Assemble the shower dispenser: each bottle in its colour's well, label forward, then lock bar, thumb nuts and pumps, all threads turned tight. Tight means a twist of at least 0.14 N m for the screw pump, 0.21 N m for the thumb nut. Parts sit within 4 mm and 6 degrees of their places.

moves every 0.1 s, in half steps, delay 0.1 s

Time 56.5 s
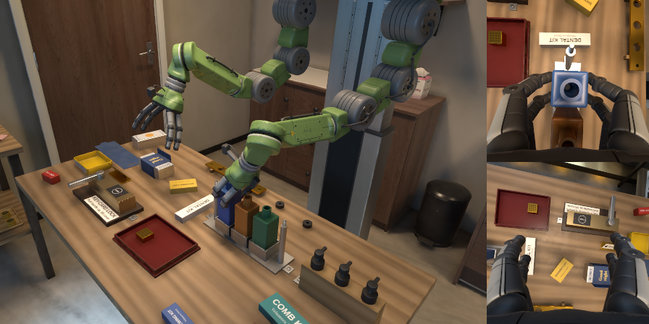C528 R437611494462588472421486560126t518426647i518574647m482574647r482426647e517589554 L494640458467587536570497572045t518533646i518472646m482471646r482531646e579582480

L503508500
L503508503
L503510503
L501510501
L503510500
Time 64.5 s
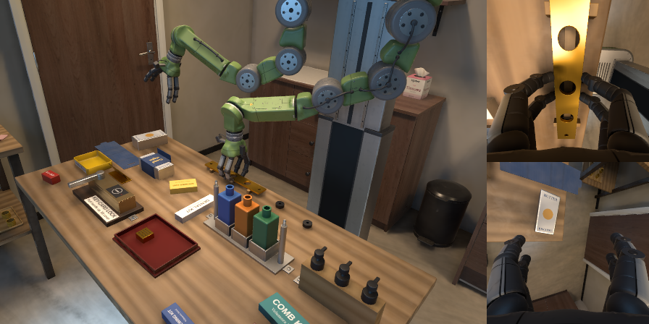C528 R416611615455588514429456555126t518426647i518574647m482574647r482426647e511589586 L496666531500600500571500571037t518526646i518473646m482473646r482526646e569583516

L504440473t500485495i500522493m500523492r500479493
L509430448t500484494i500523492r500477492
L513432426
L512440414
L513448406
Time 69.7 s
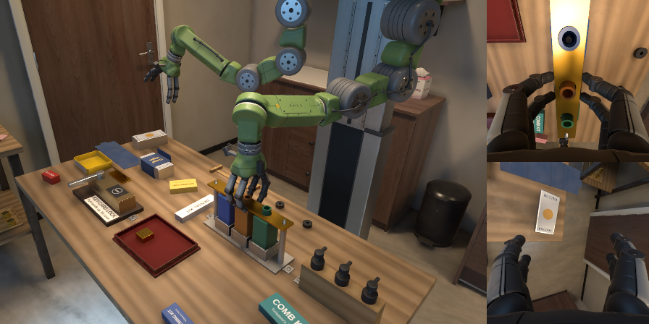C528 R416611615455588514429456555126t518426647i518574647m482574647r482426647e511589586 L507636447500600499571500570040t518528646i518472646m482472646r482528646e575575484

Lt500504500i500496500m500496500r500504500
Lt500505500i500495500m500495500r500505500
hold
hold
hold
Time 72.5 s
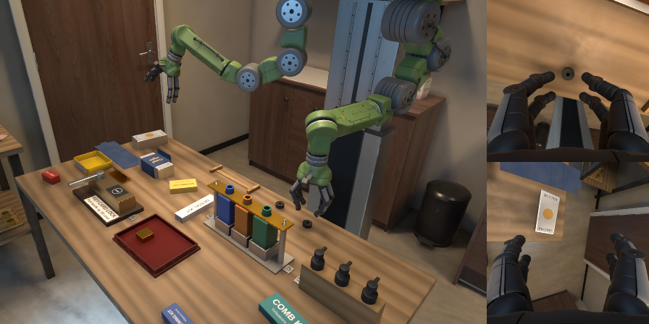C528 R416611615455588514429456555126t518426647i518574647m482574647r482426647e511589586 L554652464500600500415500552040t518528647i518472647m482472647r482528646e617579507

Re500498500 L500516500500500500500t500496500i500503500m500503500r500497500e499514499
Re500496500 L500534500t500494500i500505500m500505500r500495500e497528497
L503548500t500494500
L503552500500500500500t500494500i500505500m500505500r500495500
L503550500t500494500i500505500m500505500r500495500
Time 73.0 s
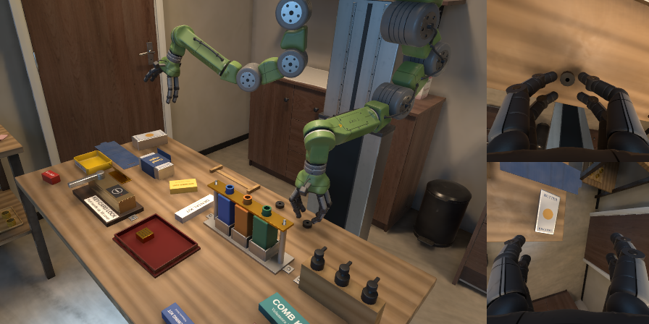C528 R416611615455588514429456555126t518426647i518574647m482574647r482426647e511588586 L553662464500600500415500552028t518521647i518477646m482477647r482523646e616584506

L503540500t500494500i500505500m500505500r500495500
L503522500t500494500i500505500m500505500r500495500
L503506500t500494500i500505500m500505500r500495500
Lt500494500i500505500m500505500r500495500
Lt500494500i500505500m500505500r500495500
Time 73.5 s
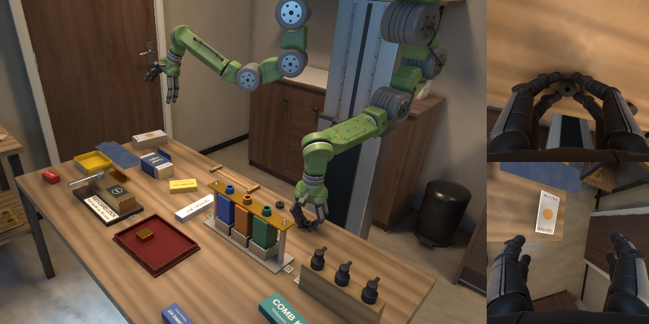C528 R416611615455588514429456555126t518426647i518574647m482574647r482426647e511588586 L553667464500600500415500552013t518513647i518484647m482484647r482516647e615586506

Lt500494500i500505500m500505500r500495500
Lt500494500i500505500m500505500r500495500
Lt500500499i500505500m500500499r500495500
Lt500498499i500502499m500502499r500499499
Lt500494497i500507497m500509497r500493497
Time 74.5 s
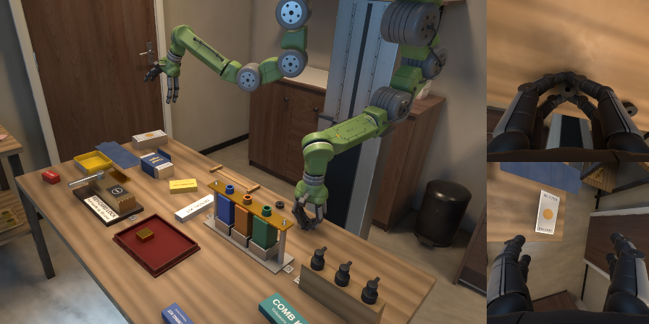C528 R416611615455588514429456555126t518426647i518574647m482574647r482426647e511588586 L553667464500600500415500552000t520504645i518492645m482494644r482506644e616586506

R506500453508480494500t500512500i500488500m500488500r500512500 L501456499
R507504424515466490500t500510500i500489500m500489500r500511500e503498489 L491432492e499488499
R507506398520454486500t500508500i500489500m500489500r500511500 L479414479499500501500e487490490
R510508381522448486500t500506500i500489500m500489500r500511500 L456416460496500501500e463488475
R510506375522444486500t500505500i500489500m500489500r500511500e503500477 L436430443493500502500e441490460
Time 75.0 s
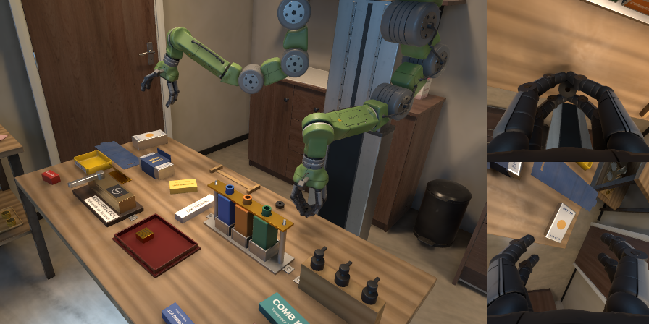C528 R417613596459590513413457526100t518441647i518557647m482557647r482443647e512588581 L550651461499600498414500552000t520503645i518492645m482495644r482505644e615583506

R507508373521442484500t500506500i500489500m500489500r500511500 L434436427490500502500
R507508373520442483500t500507500i500489500m500489500r500511500 L447436417487500502500
R510508373518442484500t500508500i500489500m500489500r500511500 L478436408487500504500
R510506375517440486500t500508500i500489500m500489500r500511500 L510440401487500504500
R515506375517440486500t500509500i500488500m500488500r500512500 L531448396489500503500
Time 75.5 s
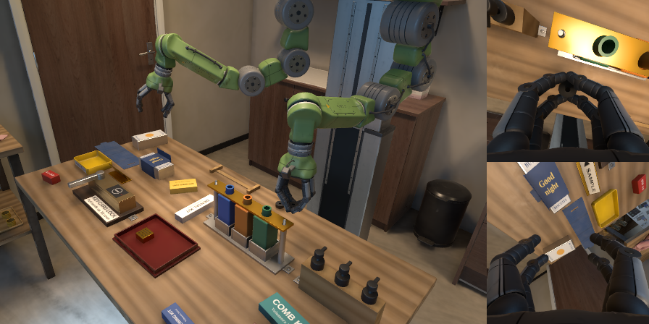C528 R419616561466594511410471468073t518452647i518540647m482540647r482460647e510587570 L537634439497599489414503552000t520503645i518492645m482495644r482505644e600580494

R520504377517440486500t500509500i500489500m500489500r500511500 L537456393487500502500
R534506379515438484500t500509500i500494500m500494500r500506500 L537468391486500503500
R548508385514438486500t500512500i500496500m500496500r500504500 L537476388486500503500
R561508389513438487500t500503499i500494498m500494498r500506498 L538482386486500503500
R569508394511438486500t500514496i500477493m500477493r500523493 L540482388486500503500
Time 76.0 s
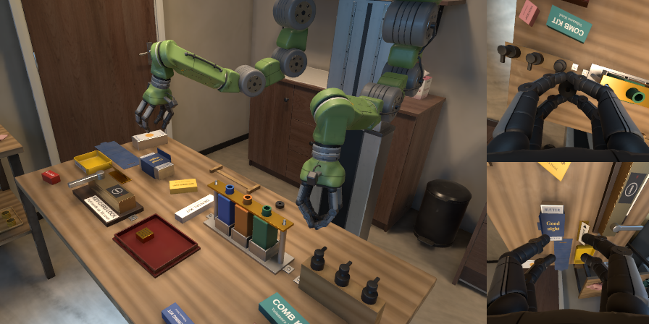C528 R427618528474596509441491420046t518467647i518529647m482529647r482471647e508584558 L546625409495597478414507551000t520503645i518492645m482495644r482505644e597577484

R572508397511440486500t500504500i500501500m500500499r500499500 L538482389486500503500
R571508396510440487500t500510498i500492498m500492498r500508498 L537480388486500503500
R571508396508438486500t500498502i500511503m500512503r500489503 L537480388486500503500
R569508394508438486500m500508502 L537480388486500503500
R569508397507438487500 L540480391486500503500
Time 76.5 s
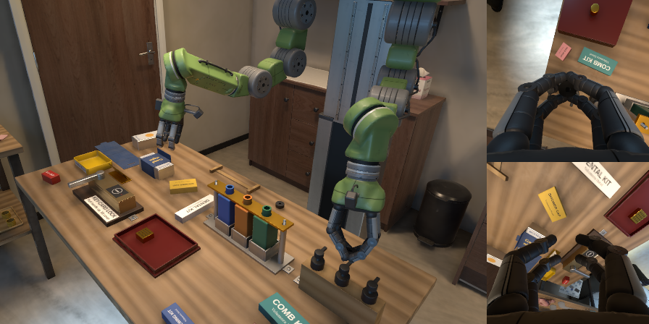C528 R447620499482598506494505400031t518475646i518522645m482522645r482478645e512582547 L556620377493594468414510550000t520503645i518492645m482495644r482505644e595574467

R572508400506436489500 L545480402485500504500
R587508420506434489500 L569478452483500503500
R604508448504432487500i500501500r500499500 L591476510483500503500
R619510487503432489500 L594476552489500503500
R623512517501436487500 L583476567493500502500
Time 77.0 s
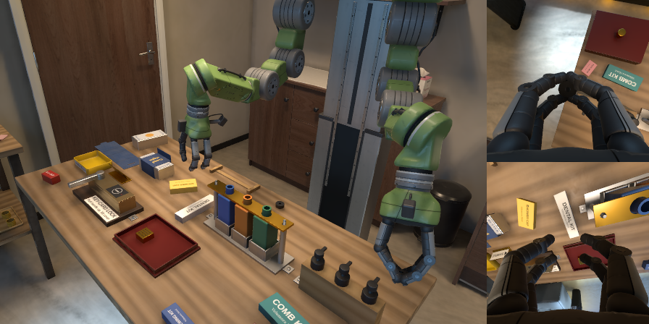C528 R471623477490599504555509417039t518472647i518528647m482528646r482473647e518580537 L574614363490589456414514549000t520503645i518492645m482495644r482505644e601574462

R621526528501438487500 L560484559
R613540524501440490500 L537492539
R609554520501444490500 L517500517
R606562520501448490500
R608564521498460493500
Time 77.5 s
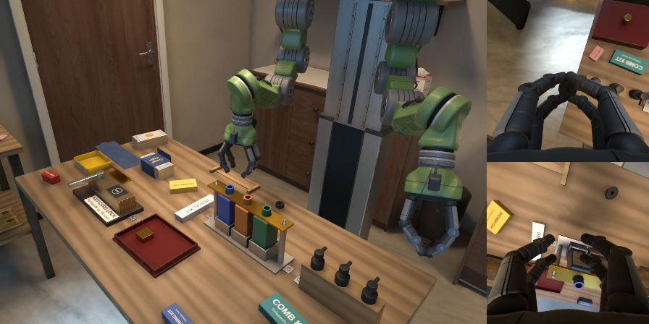C528 R503633483497600501591503459040t518472647i518528647m482528646r482472647e533589549 L586611374489588454414515548000t520503645i518492645m482495644r482505644e608578474

R608564524497472494500
R604558525499486496500 L502496507
R596552524
R575542517
R550530512
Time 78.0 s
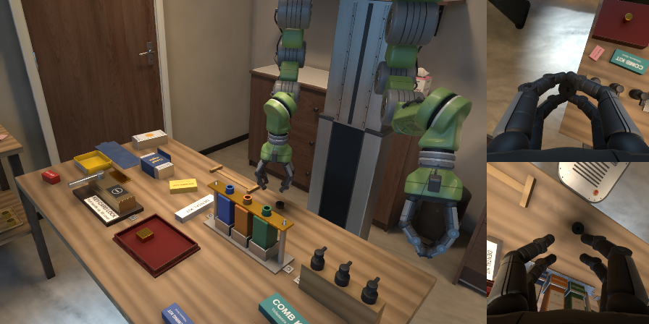C528 R531649488499600500597501477040t518472647i518528647m482528646r482472647e543597563 L586611374490588454414515548000t520503645i518492645m482495644r482505644e608578474

R523514505
R506504503
hold
hold
hold
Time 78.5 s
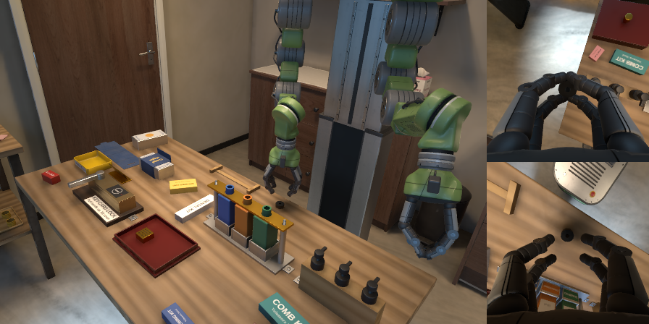C528 R535652489500600500597500476040t518472647i518528647m482528646r482472647e544598565 L586611373490588455414515548000t520503645i518492645m482495644r482505644e608578474

hold
R499500504
L499498504
R499500504
hold
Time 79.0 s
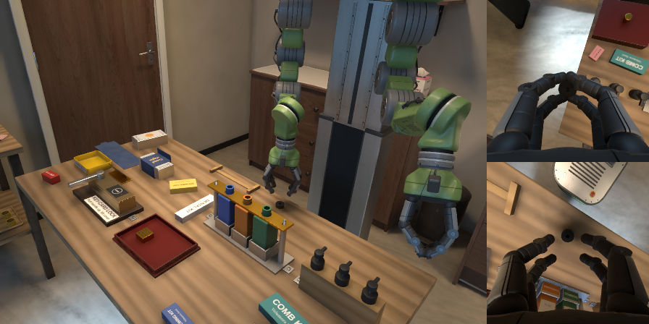C528 R535652489500600500597500476040t518472647i518528647m482528646r482472647e544599565 L586611374490588455414515548000t520503645i518492645m482495644r482505644e608578474

hold
hold
R500514503t500506500i500495500m500496500r500505500
R499534501500498500500
R499548501t500506500i500495500m500496500r500505500
R500554503t500506500i500495500m500496500r500505500
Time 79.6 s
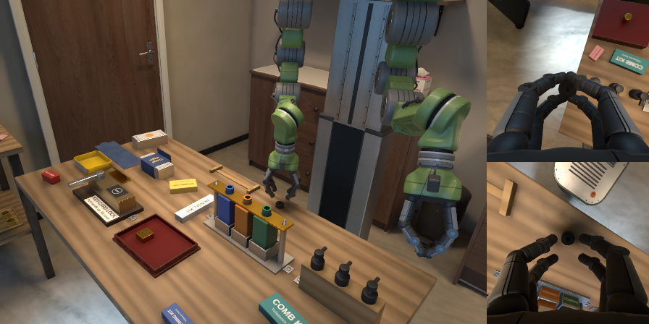C528 R535657489500600500597500477030t518478647i518524647m482525646r482476647e544600565 L586611374490588455414515548000t520503645i518492645m482495644r482505644e608578475

R500548503t500506500i500495500m500496500r500505500
R500538503499500501500t500506500i500495500m500496500r500505500
R500522503t500506500i500495500m500496500r500505500
Rt500506500i500495500m500496500r500505500
Rt500506500i500495500m500496500r500505500
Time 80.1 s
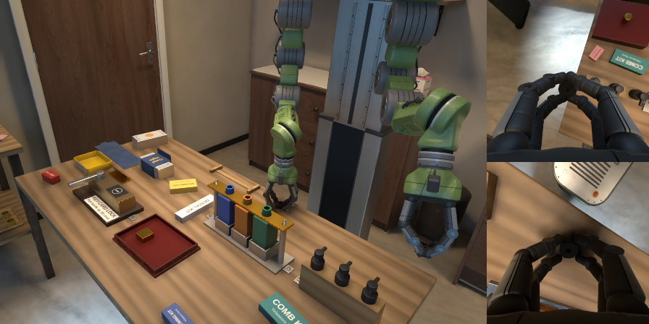C528 R535667489500600500597500477014t518487647i518517647m482519646r482483647e544602566 L586611374490588455414515548000t520503645i518492645m482495644r482505644e608578475

Rt500506500i500495500m500496500r500505500
Rt500506500i500495500m500496500r500505500
Ri500495500m500496501r500505500
Ri500495500m500496501r500505500
Ri500494500m500501500r500501500
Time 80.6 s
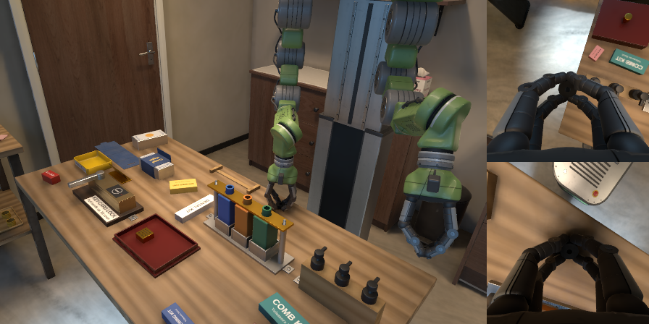C528 R535667489500600500597500477000t518494647i518511647m482515647r482489647e544602566 L586611374490588455414515548000t520503645i518492645m482495644r482505644e608578475

Rt500502499i500496499m500497499r500502499
Rt500506497i500493497m500491496r500509496
Rt500510495i500488494m500484494r500515494
Rm500486494r500513494
R500496503 L497498506
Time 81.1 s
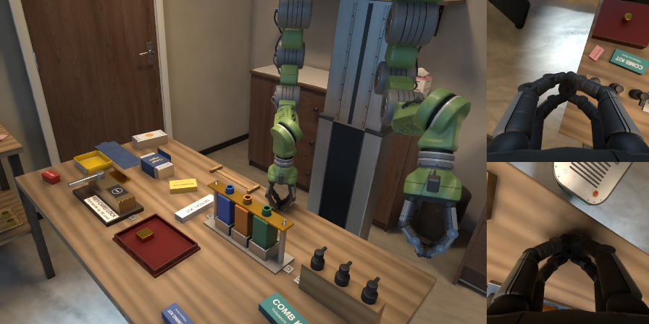C528 R535667489500600500597500477000t519496646i518508647m482509645r482494645e544602566 L586611374490588455414515548000t520503645i518492645m482495644r482505644e608578475

R500478503m500492497 L486500517503498500500
R499458501r500507497 L471504530508498500500
R490434499500492500500 L451510544513496498500
R479418496501478499500 L434514559517496497500
R460424486501456499500t499509495i500487493m500492496r500509496 L425516566520496497500
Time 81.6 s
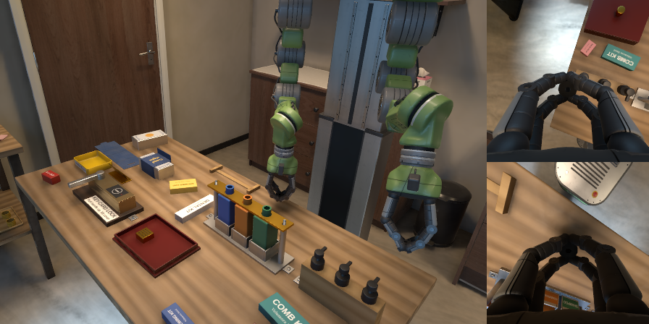C528 R533656489500600500598500481000t519496646i518508647m482506645r482496645e544600566 L578613381491592461413512547000t520503645i518492645m482495644r482505644e606577476

R442440480500438500500t499511495i500485493m500490496r500511495 L422518569521496498500
R433452474500428500500t499512494i500484491m500489494r500512494 L422518569521494498500
R432458475501426501500t499510495i500484492m500489495 L422518569523494497500
R433460477501426501500 L422516569523496497500e466490495
R436460477499428501500m500491496e484494473 L423518567520496497500e465492493
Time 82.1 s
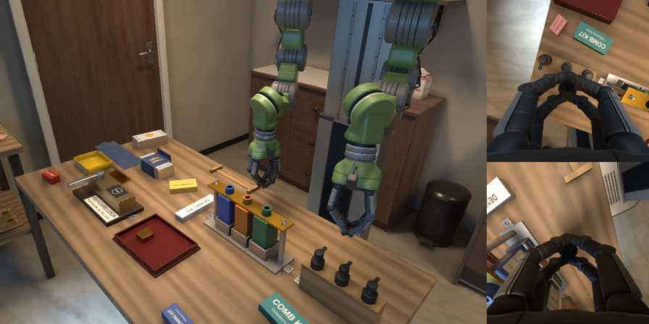C528 R517642482500600500591500541000t520498646i518507646m482504643r482497644e540596556 L557619400496598479411506545000t520503645i518492645m482495644r482505644e599573478

R436460477499428501500 L423518567520494497500e463486492
R435460475500428500500 L423516570521494498500e460478492
R433460477500426500500 L425518569520496497500e460482492
R433460477499426501500e463474458 L430516563517496497500e460488495
R433464477499430501500e461468459 L446514550
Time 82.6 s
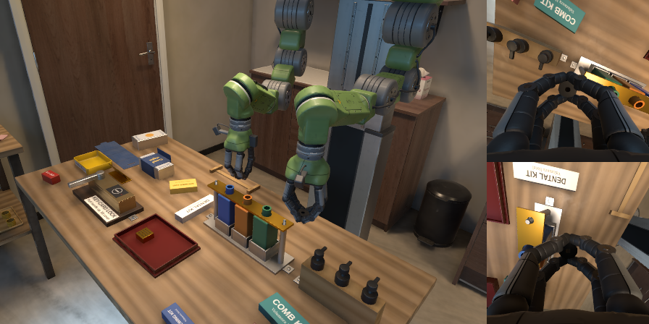C528 R499631475500600500544500590000t520498646i518507646m482503643r482497644e531592543 L536624418500600496409502541000t520503645i518492645m482495644r482505644e589570477

R435468475499436501500 L464510534504500501500
R446480481499456501500 L483506520
R459490488499476501500
R477496495500490503500
hold
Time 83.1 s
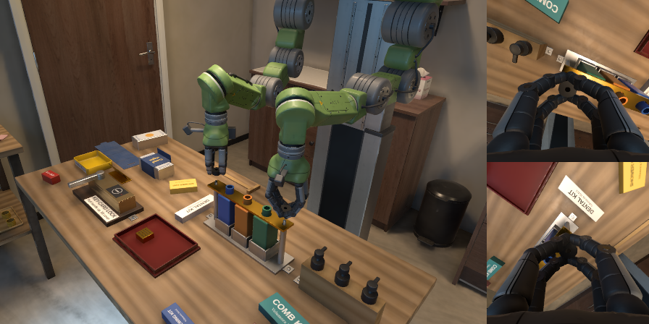C528 R484626470500600500504500600000t520498646i518507646m482503643r482497644e522586534 L529626424500600500409500541000t520503645i518492645m482495644r482505644e585569478

R501498501500500500500
R503500503
hold
hold
hold
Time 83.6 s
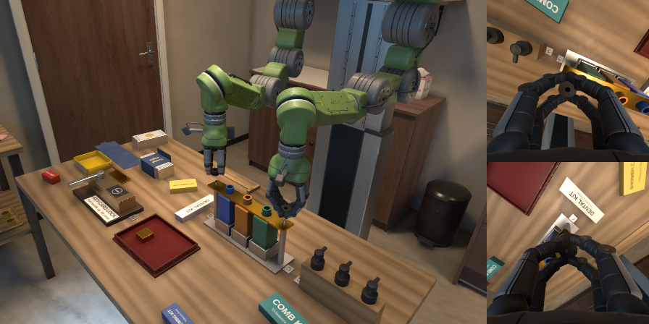C528 R484626470500600500503500600000t520498646i518507646m482503643r482497644e521586534 L529626424500600500409500541000t520503645i518492645m482495644r482505644e585569478

hold
L501500501
hold
L501498501
hold
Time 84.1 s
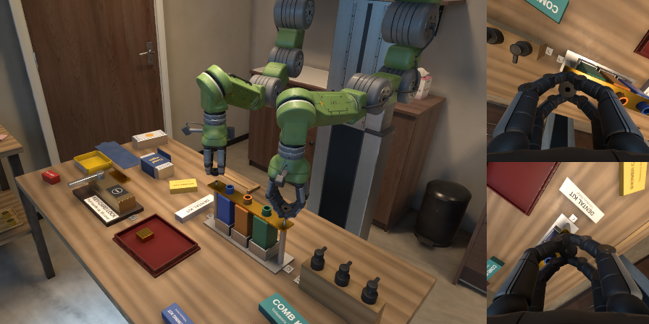C528 R484626469500600500504500600000t520498646i518507646m482503643r482497644e521586534 L529626424500600500409500541000t520503645i518492645m482495644r482505644e585569477

hold
R501500501 L501502501
R501504501 L500506503
R503508503 L500508503
R503510503499500501500 L503510503
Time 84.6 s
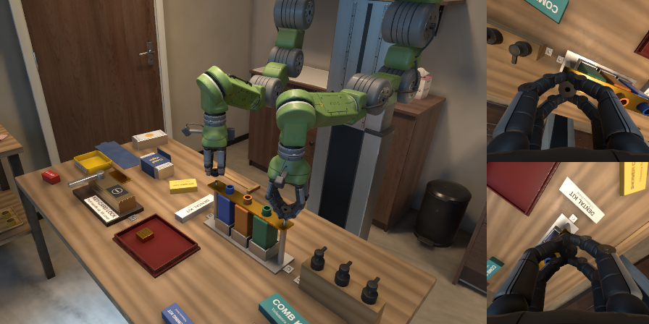C528 R484627469500600500503500600000t520498646i518507646m482503643r482497644e521586534 L529627424500600500409500541000t520503645i518492645m482495644r482505644e585569477

R503510503 L503510503
R503510503 L500510503
R501510501 L500510503
R501510501 L501510501
R501510501 L503510503
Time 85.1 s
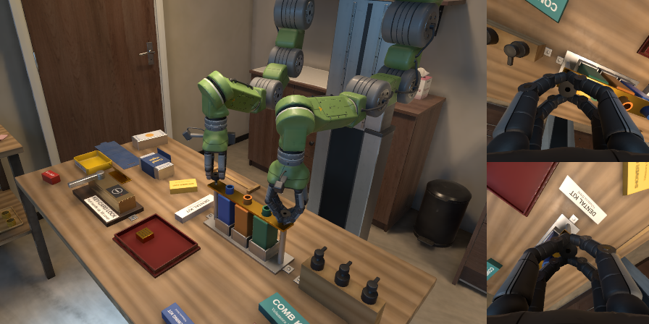C528 R484630469500600500503500600000t520498646i518508646m482503643r482497644e522588534 L529631424500600500409500541000t520503645i518492645m482495644r482505644e585571477

R501510501 L501508501
R501510501 L500508503
L500506503
R500500503 Lt499493497i500510496m500507497r500493497
Lt499495498i500508497m500506497r500494498
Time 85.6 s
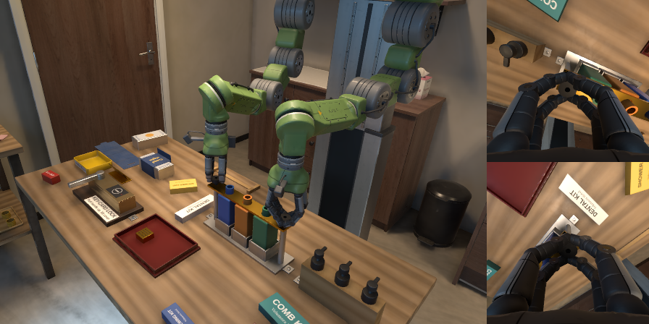C528 R484633469499600500503500600000t520499645i518507646m482504644r482496645e522589535 L529633424500600500409500541000t520502645i518493645m482494644r482505644e585572478

Lt499494498m500507497r500493497
Lt499493497i500511496m500510496r500491496
R500500503500508500500 L501500501500508500500t499491496i500513494m500512495r500488495
R500500503500518500500 L501500501500518500500i500514494
R500500503499540499500 L501500501500540500500
R500500503500564497500 L501500501500564500500m500511494
R500500503501588499500 L499500501500588500500
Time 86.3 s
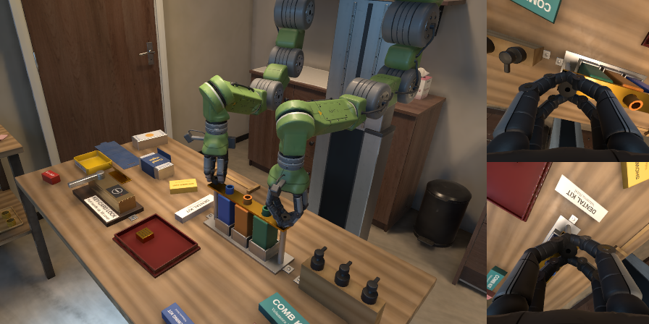C528 R484633469499600500519501598000t520499645i518507646m482504644r482496645e522589535 L529633424500600500416500555000t520501645i518493645m482495645r482506645e585573478

R500500503500604500500 L499500501500604500500
R500500503500612500500 L499498501500614500500
R500500503499614499500 L499498501500616500500e496520496
R500500503499616499500 L499498501500618500500
R500500503500616500500 L500498503500618500500
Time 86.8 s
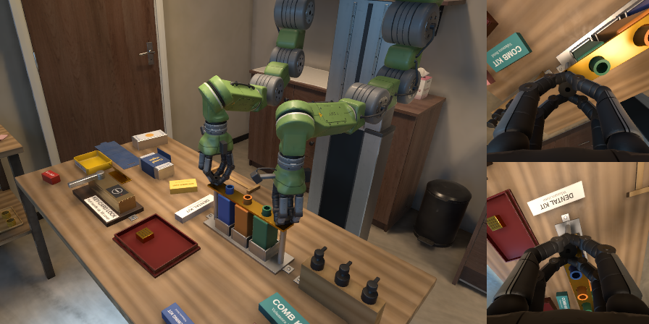C528 R484633469499600501591500542000t520499645i518507646m482504644r482496645e522585535 L529633424500600500497500600000t520501645i518493645m482496644r482506645e585577477

R500500503500616500500 L499498501500616500500
R503500503499616501500e500494500 L499498501500616500500e496504496
R503500503497614500500 L500498503500616500500
R501500504499614499500 L500498503500618500500
R501500501500616500500 L500498503499618501500
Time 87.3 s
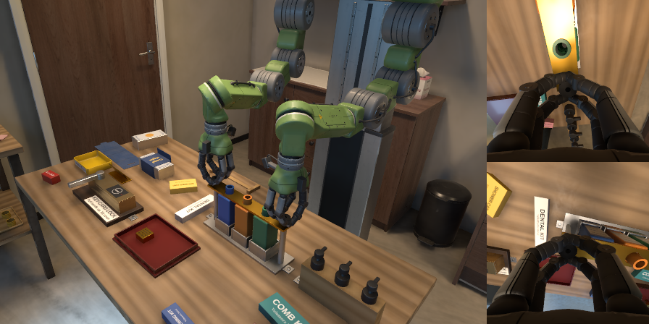C528 R484633469500600501579501439000t520499645i518507646m482504644r482496645e522581536 L529633424500600500587500549000t520501645i518493645m482496644r482506645e585580477

R501500501500616500500 L500498503499616501500
R501498501499616501500 L500498503500616500500
R501498501499616501500 L500498503500616500500
R501500501499616501500 L500498503500618500500
R501498501500614500500 L500498503500618500500
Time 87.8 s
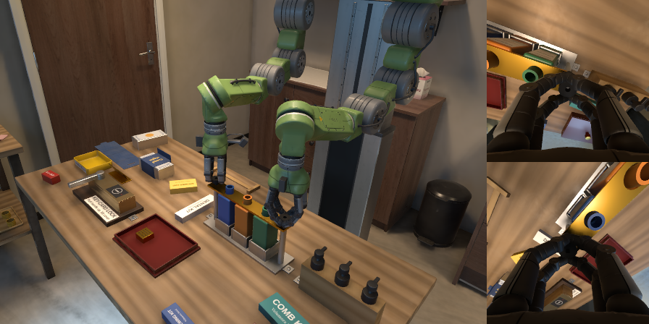C528 R484633470500600501484501401000t520499645i518507645m482504644r482496645e523576536 L529633424500600500584500445000t520501645i518493645m482496644r482506645e585584477

R501498501500614500500 L500498503500616500500
R501498501499616501500 L500498503499616501500
R501498501499616501500 L500498503499618501500
R500498500500616500500 L501498501500618500500
R500498500500614500500 L501498501500616500500
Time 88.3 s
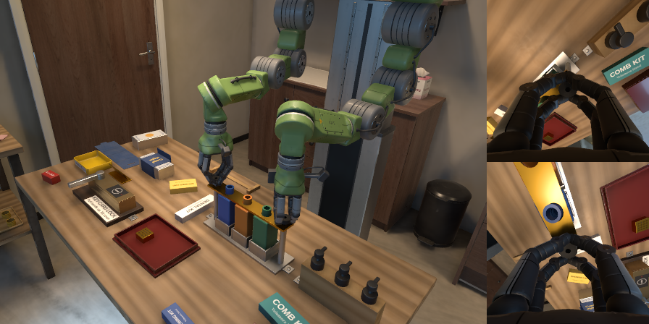C528 R484633470500600500405500468000t520499645i518507645m482504644r482496645e523571537 L529633424500600500489500401000t520501645i518493645m482496644r482506645e584587476

R500498500501614501500 L501498501500616500500
R500498500501616501500 L501498501500616500500
R499498501500616500500 L501498501500616500500
R499498501500600500500 L501496501499602501500
R499498501500580500500 L501496501499582501500
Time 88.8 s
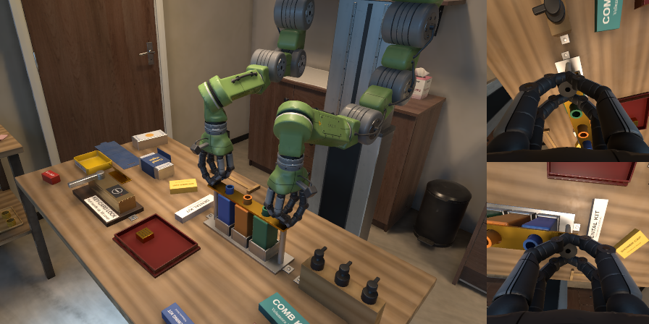C528 R484633470500600500427500568000t520499645i518507645m482504644r482496645e523565537 L529633424501600500407501463000t520501645i518493645m482496644r482506645e583590475

R499498501500550500500 L500496500500550500500
R499498501500520500500 L500496500500520500500
hold
hold
R501496501500500500500
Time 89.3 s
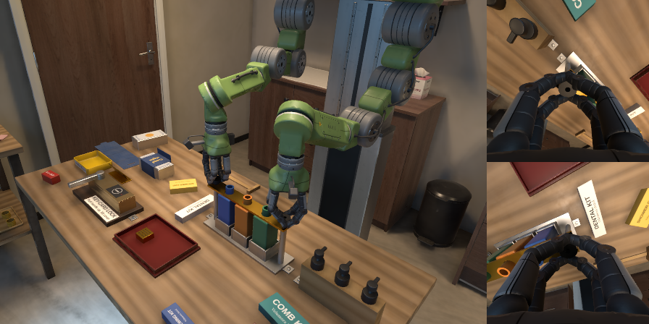C528 R484633469500600499460500592000t520499645i518507645m482504644r482496645e523563537 L529633424500600500400500504000t520501645i518493645m482496644r482506645e583592475

hold
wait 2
R499500501500498500500i500485493 L501496501500498500500m500511495
Rt499502498i500491496m500497498r500506497 Lt499498498i500508496m500505497r500493496
R497500503500496500500t499490500i500503499m500508501r500494500e496510496 L500498500500494500500t499510501i500496500m500494501r500505500
R497500503500488500500t499482502i500512501m500515503r500485502 L500498500500488500500t499518501i500488501m500486502r500512501
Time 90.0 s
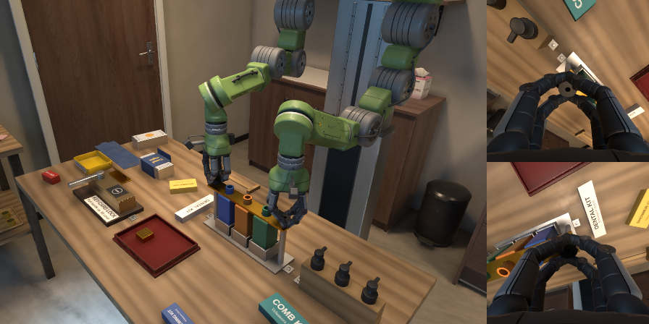C528 R484633469500600499459500591000t520499645i518507646m482504644r482496645e523563537 L529633424500600500400500503000t520501645i518493645m482496644r482506645e583592475

R499500501500462500500t499481502i500514501m500517503r500484502 L500496500500462500500t499518501i500487502m500485502r500514502
R499500501500432500500t498486501i500513502m500515503r500485502 L500498500500432500500t499513501i500488502m500486502r500513502
R501500501501408499500t499496500i500505501m500507501r500494501 L501500501500408500500t499504501i500495501m500493501r500505501
R503498503500396500500t499501500m500501500r500499500 L501500504500394500500t499499500i500499500m500499500r500501500
R503498503500390500500t500503500i500499500m500498500r500502500 L501498504500390500500t500498500i500502500m500502500r500498500
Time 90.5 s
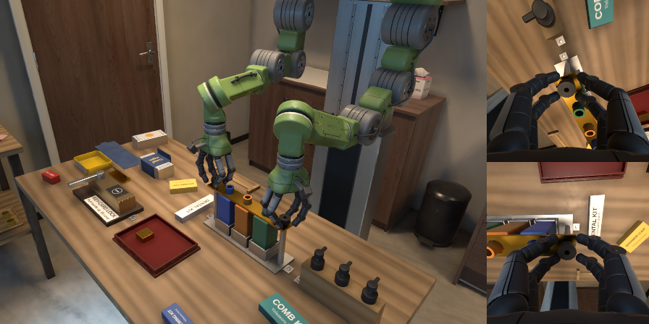C528 R484633469500600500422500563027t518478646i518521647m482522647r482478647e523566537 L529633424500600500410500457026t519521647i518479647m482479647r482521647e583590475

R501500504500388500500i500498500m500497500 L503498506500388500500
R500498503500388500500r500502500 L503498503500388500500t500499500m500502500
R500500503500388500500t500501500m500498500 L501498501500388500500t500499500r500499500
R501498501500388500500 L500498500500386500500
R501498501500388500500 L501500501500388500500
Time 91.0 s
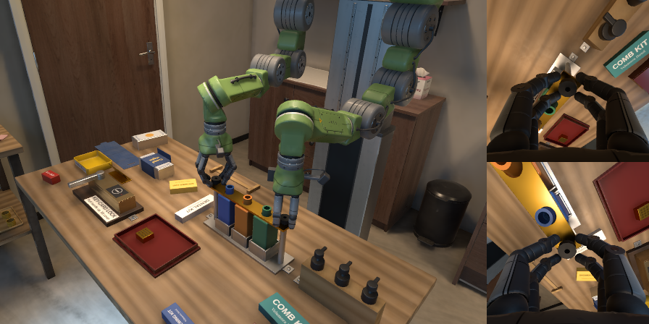C528 R484633470500600500407500464022t518481646i518519647m482519647r482481647e523570537 L529633424500600500492500400022t518519647i518481647m482481647r482519647e584586476

R501500501500388500500 L501498501500388500500
R501498501500388500500 L501498504500386500500
R501498504500388500500 L501498504500388500500
R503498503500388500500 L501498501500388500500
R501500501500390500500 L501498501500388500500
